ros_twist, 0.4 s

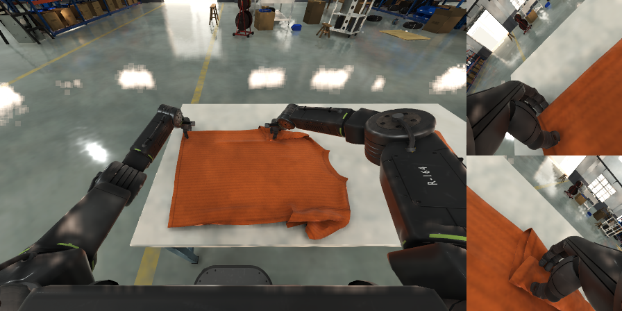R 695 -194 843, 1 0 -100, 100 1 1, 27, tips 13 20 104, 18 59 105, 3 60 105, -10 60 102, -23 62 92. L 717 226 833, 0 0 -100, -100 0 0, 40, tips 12 -13 104, 18 -66 105, 4 -66 105, -10 -67 102, -23 -68 91. Base. Head 0 50. Camera 131 0 1358, 64 0 -77, 0 -100 0

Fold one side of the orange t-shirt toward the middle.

right_twist: {linear: {x: 0.000, y: 0.000, z: 0.000}, angular: {x: 0.00, y: 0.00, z: 0.00}}
right_gripper: {position: 0.016}
right_thumb: {thumb_x: 0.002, thumb_y: 0.032, thumb_z: -0.007}
right_index: {index_x: 0.000, index_y: -0.019, index_z: -0.005}
right_middle: {middle_x: 0.000, middle_y: -0.008, middle_z: -0.003}
right_ring: {ring_x: 0.000, ring_y: -0.012, ring_z: 0.000}
right_little: {little_x: 0.000, little_y: -0.014, little_z: 0.000}
left_twist: {linear: {x: -0.001, y: -0.001, z: 0.001}, angular: {x: 0.00, y: 0.00, z: 0.00}}
left_gripper: {position: 0.025}
left_thumb: {thumb_x: 0.001, thumb_y: -0.038, thumb_z: -0.006}
left_index: {index_x: 0.000, index_y: 0.018, index_z: -0.003}
left_middle: {middle_x: 0.000, middle_y: 0.012, middle_z: -0.002}
left_ring: {ring_x: 0.000, ring_y: 0.017, ring_z: 0.000}
left_little: {little_x: 0.000, little_y: 0.016, little_z: 0.000}
cmd_vel: {linear: {x: 0.000, y: 0.000}, angular: {z: 0.000}}
head: {pan: 0.00, tilt: 0.00}
